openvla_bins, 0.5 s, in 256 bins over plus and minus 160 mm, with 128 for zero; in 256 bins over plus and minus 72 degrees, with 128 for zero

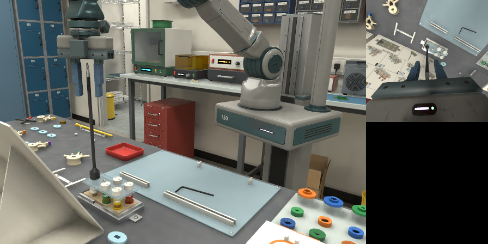R -215 -71 677, -2 96 27, 99 5 -12, 36. Camera 385, 2 -96 -27

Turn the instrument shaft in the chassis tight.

128 128 128 130 40 104 84
